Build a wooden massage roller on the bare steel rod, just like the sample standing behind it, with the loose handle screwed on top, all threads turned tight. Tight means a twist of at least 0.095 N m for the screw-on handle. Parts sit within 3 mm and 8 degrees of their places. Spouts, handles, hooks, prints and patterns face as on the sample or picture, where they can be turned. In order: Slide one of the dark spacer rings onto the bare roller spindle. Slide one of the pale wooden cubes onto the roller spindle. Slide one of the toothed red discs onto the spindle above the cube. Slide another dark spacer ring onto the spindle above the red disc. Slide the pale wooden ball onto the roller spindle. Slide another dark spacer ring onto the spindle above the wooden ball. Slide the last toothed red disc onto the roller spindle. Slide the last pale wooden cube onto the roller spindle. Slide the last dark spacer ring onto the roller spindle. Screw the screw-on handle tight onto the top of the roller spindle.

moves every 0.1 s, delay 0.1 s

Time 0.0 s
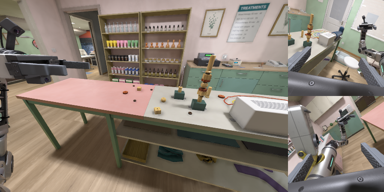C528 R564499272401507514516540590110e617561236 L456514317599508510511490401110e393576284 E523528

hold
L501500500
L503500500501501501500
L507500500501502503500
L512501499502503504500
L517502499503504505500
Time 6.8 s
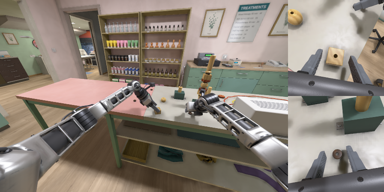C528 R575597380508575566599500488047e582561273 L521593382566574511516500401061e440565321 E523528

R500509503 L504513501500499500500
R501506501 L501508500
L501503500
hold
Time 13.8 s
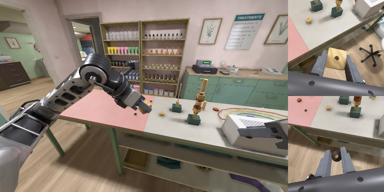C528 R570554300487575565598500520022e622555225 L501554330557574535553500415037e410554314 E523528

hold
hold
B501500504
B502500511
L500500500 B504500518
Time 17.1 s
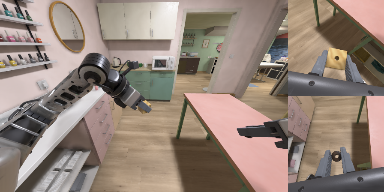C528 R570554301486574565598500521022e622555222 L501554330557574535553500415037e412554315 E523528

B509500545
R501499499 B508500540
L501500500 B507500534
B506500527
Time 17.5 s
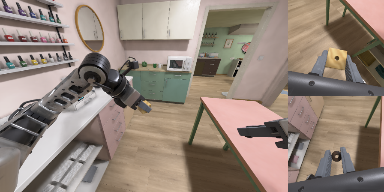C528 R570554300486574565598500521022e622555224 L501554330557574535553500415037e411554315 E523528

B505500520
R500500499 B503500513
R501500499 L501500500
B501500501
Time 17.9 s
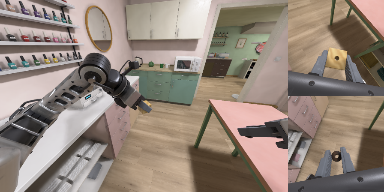C528 R570554300486574565598500521022e622555225 L501554330557574535553500415037e410554314 E523528

B504500500
B509500501
L500500501 B513500501
B517500501
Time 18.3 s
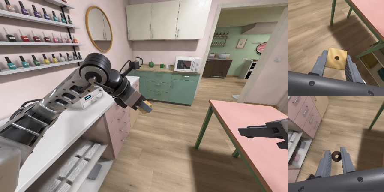C528 R570554300486574566598500521022e622555224 L501554330557574536553500415037e410554314 E523528

B521500502
B525500502
B528500502
B532501502
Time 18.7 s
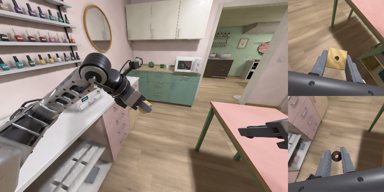C528 R570554300486574565598500521022e621555224 L501554330557574536553500415037e410554313 E523528

B535501503
B539500503
B543500503
B546500503
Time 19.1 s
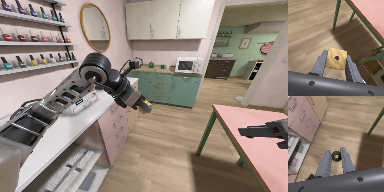C528 R570554300486574566598500521022e621555223 L501554330557574536553500415037e410554313 E523528

B549500504
B552500504
B555500504
B558500504
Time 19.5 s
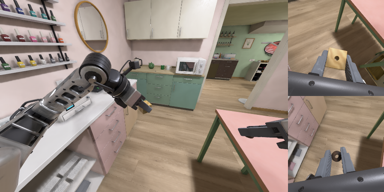C528 R570554300486574566598500521022e621555222 L501554330557574536553500415037e409554312 E523528

B561500505
B563501505
B565501505
B567500505
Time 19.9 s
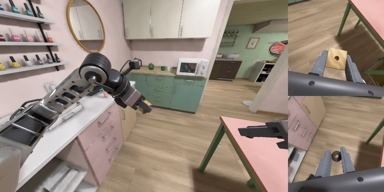C528 R570554300486574565598500521022e622555225 L501554330557574536553500415037e410554315 E523528

B569500505
B570500505
B572500505
B573501506
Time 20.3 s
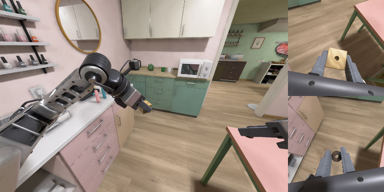C528 R570554300486574565598500521022e620555221 L501554330557574535553500415037e409554311 E523528

B574501506
B575500506
B576500505
B577500505
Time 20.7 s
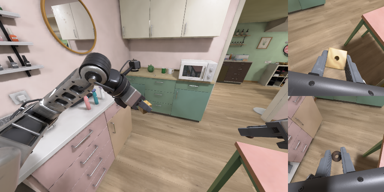C528 R570554300486574565598500521022e620555221 L501554330557574535553500415037e409554311 E523528

B577501506
B576501506
B576500506
B576500505
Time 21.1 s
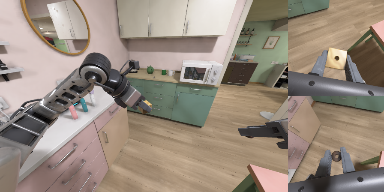C528 R570554300486574565598500521022e620555221 L501554330557574535553500415037e409554311 E523528

B575500505
B574501506
B573501506
B572500505
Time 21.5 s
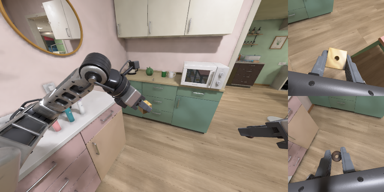C528 R570554300486574565598500521022e620555221 L501554330557574535553500415037e409554311 E523528

B570500505
B568500505
B567500505
B565500505
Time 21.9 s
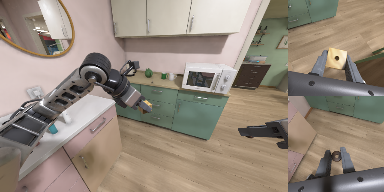C528 R570554300486574565598500521022e620555222 L501554330557574535553500415037e409554311 E523528

B562501505
B560501504
B557500504
B554500504
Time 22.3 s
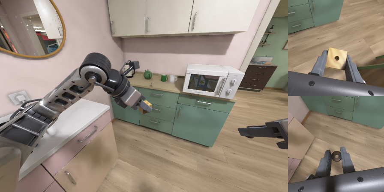C528 R570554300486574565598500521022e621555222 L501554330557574535553500415037e409554312 E523528

B551500504
B549500504
B546500504
B542500503
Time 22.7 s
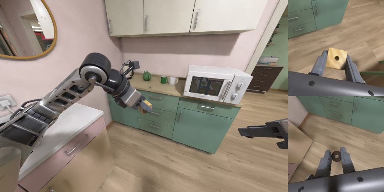C528 R570554300486574565598500521022e621555223 L501554330557574535553500415037e410554312 E523528

B538500502
B535500502
B531500503
B527500503
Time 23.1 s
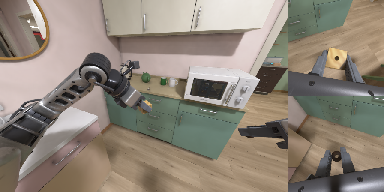C528 R570554300486574565598500521022e621555223 L501554330557574535553500415037e410554313 E523528

B524500502
B520500501
B516500501
B512500501
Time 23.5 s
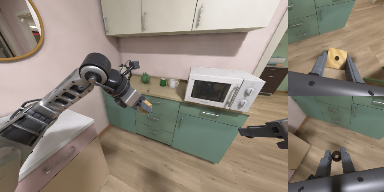C528 R570554300486574565598500521022e621555224 L501554330557574535553500415037e410554313 E523528

B508500500
hold
B502500498
B504500493
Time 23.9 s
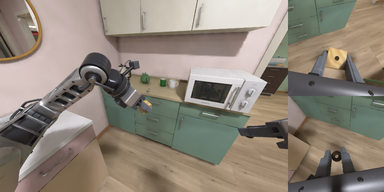C528 R570554300486574565598500521022e622555225 L501554330557574535553500415037e410554314 E523528

B509500486
B514500479
B518500472
B522500465
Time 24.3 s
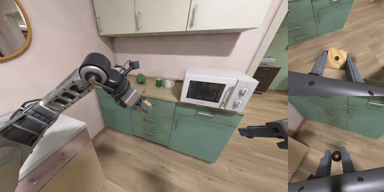C528 R570554300486574566598500521022e622555226 L501554330557574536553500415037e409554313 E523528

L501500500 B526499459
R501501500 B529498453
B533498448
B536498442
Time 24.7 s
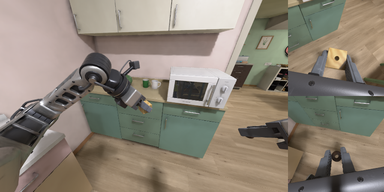C528 R570554300486574565598500521022e621555226 L502554330557574535553500415037e408554311 E523528

R500500500500501500500 B539498437
L501500500 B542498433
B545497429
B547497425
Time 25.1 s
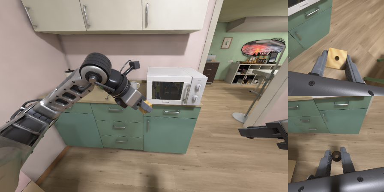C528 R570554300487574566598500520022e621555226 L502554330557574535553500415037e407554310 E523528

R501500500 B548496422
B550496420
B551496418
B552496416
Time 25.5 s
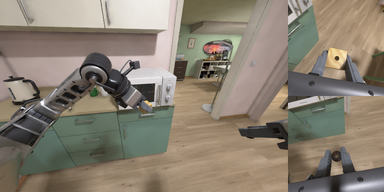C528 R570554300487574566598500520022e621555226 L502554330557574535553500415037e407554310 E523528

B553496415
B553496415
B553496416
B552496416
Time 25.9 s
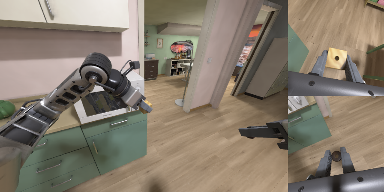C528 R570554300487574566598500520022e621555226 L502554330557574535553500415037e407554309 E523528

B551496417
B550496419
B549496422
B547497425
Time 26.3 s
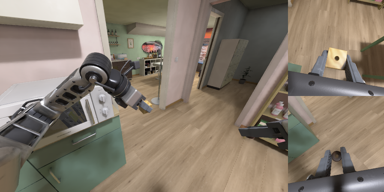C528 R570554300487574566598500520022e621555226 L502554330557574535553500415037e407554310 E523528

B544497429
B542498433
B539498437
B536498441
